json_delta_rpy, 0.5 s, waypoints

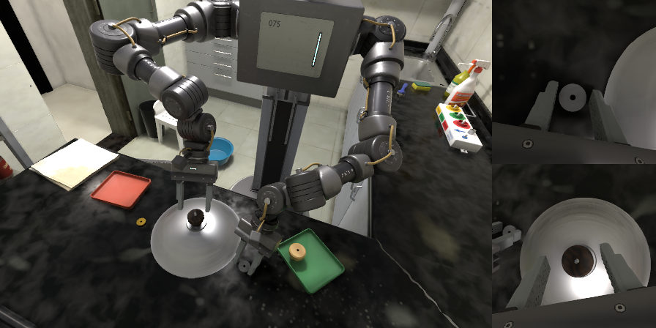R 597 -147 891, 50 11 -86, 21 -98 0, 61. L 657 15 776, 47 -20 -86, -39 -92 0, 39. Camera 958 59 1418, -72 -15 -68, -26 96 6

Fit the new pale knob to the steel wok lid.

{"right": {"position": {"x": 0.2, "y": 0.3, "z": -11.1}, "rotation": {"roll": 0.0, "pitch": 0.0, "yaw": 0.1}}, "left": {"position": {"x": -1.6, "y": 3.7, "z": 16.1}, "rotation": {"roll": -0.1, "pitch": -0.8, "yaw": 1.2}}}
